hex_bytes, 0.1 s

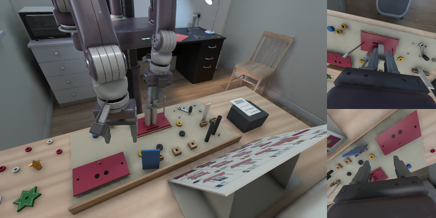R -104 354 281, 0 100 0, -100 0 -9, 66. L -19 368 487, -12 99 -6, 89 14 43, 21. Base. Camera 497, 3 65 76, 100 -5 0

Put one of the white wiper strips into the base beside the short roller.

8008008008008008004B97F9801818800800800FFF800800800
